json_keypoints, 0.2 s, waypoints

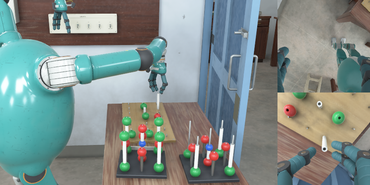R 598 -96 108, 0 0 -100, -2 100 0, 29, tips 0 -23 146, 12 22 147, -12 23 147. L 294 326 389, 0 0 -100, 0 -100 0, 126, tips 0 75 145, 12 -74 147, -12 -74 147. Base. Camera -439 -1275 657, 58 74 -34, 79 -61 1
{"right": {"points": [598.1, -95.3, 228.0, 598.3, -120.0, 108.0, 597.2, -71.1, 107.9], "thumb": [0.0, -23.4, 145.9], "index": [11.5, 22.4, 146.7], "middle": [-11.5, 22.9, 146.9]}, "left": {"points": [294.0, 326.6, 509.0, 294.2, 253.2, 389.2, 294.2, 399.3, 388.9], "thumb": [0.0, 75.1, 145.4], "index": [11.5, -74.1, 146.5], "middle": [-11.5, -74.1, 146.5]}, "base": [0.0, 0.0, 0.000]}

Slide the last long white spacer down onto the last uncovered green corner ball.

{"right": {"points": [600.1, -96.5, 214.5, 600.2, -116.0, 94.5, 599.3, -77.4, 94.4], "thumb": [0.0, -17.4, 145.9], "index": [11.5, 17.4, 146.7], "middle": [-11.5, 16.9, 146.9]}, "left": {"points": [294.2, 326.6, 508.9, 294.4, 253.2, 389.0, 294.4, 399.3, 388.7]}, "base": [-0.1, -0.1, 0.000]}
